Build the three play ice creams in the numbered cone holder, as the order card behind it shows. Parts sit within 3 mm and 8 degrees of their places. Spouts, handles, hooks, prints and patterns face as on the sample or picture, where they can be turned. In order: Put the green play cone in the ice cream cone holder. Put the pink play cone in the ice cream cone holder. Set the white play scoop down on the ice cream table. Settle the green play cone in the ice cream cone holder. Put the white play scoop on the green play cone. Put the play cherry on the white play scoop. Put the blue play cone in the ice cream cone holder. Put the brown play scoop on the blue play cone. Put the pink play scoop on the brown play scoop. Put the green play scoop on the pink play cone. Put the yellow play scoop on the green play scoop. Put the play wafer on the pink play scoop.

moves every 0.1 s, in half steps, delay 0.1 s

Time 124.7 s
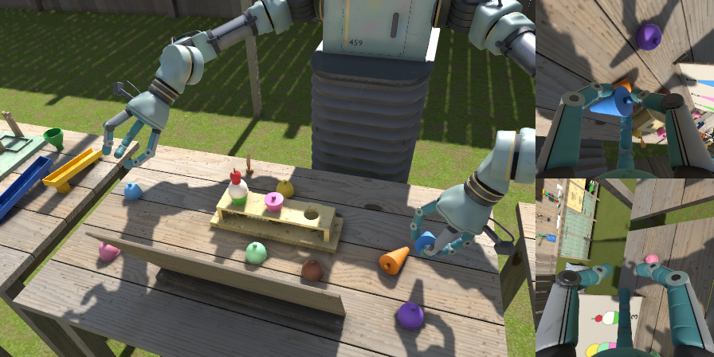C541 R409624414437557447544582537040t500472647i524514647m476514646e430613510 L564656370460592501449479417033t500518645i525488647m474488647e645609410

L444474546479530538500
L443476545478530537500
L443476545475528537500t500496498i485505494m516505494
L441478546474528536500
L441478546472526537500
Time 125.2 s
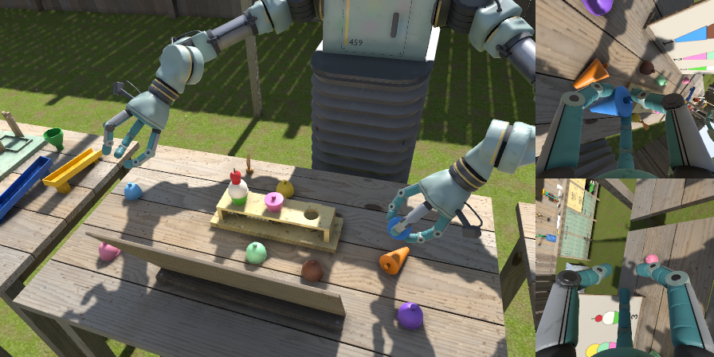C541 R409624414437557447544582537040t500472647i524514647m476514646e431613510 L552652378439579499442454433033t500518645i525488647m474488647e648617414

L440482547471526536500
L440482547471524536500
L438484549468522536500
L437486547468520536500
L434486550468518536500
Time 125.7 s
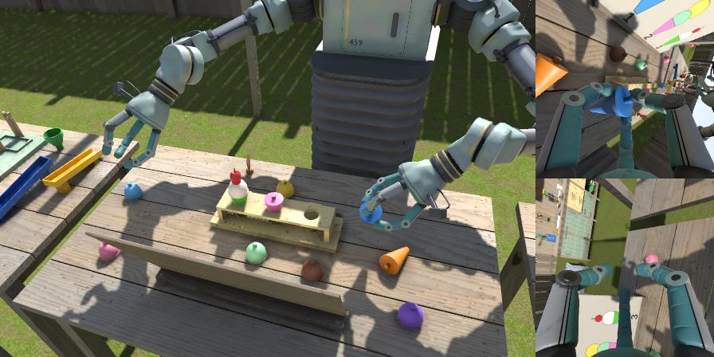C541 R409624414437557447544582537040t500472647i524514647m476514646e431613510 L538648387420560496447427457033t500518645i525489647m475488647e648628419

L431486550465518536500
L430486555465516536500
L426488556464516534500
L422486560464514534500
L422492558465510530500
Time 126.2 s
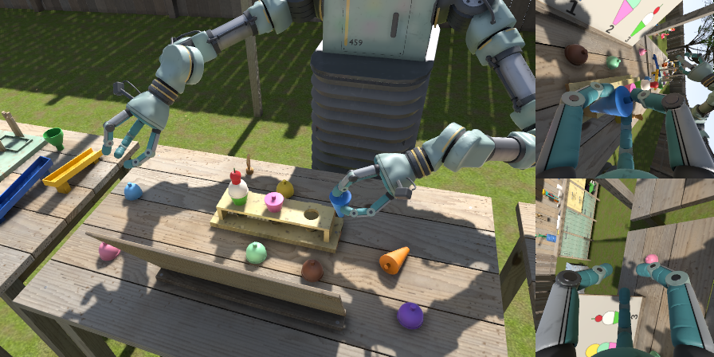C541 R409624414437557447544582537040t500472647i524514647m476514646e431613510 L525645396409541494461410480033t500518645i525489647m475488647e644637423

L429500553471508527500
L447510540478504520500
L471516524
L489514511
L499510504
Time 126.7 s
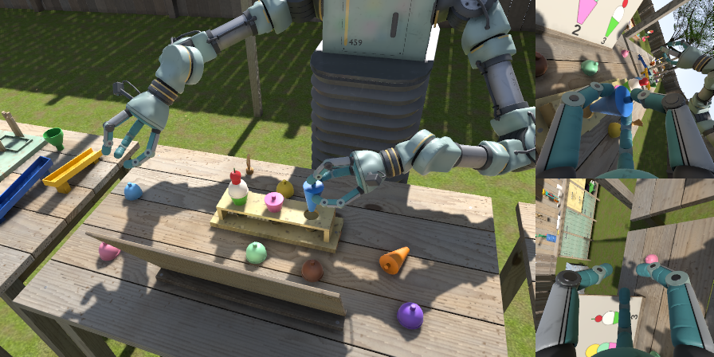C541 R409624414438558447544582537040t500472647i524514647m476514646e431613510 L513646404404526493474403497033t500518645i525489647m475488647e636647428

hold
hold
Lt500496499i485505494m516506494
hold
hold
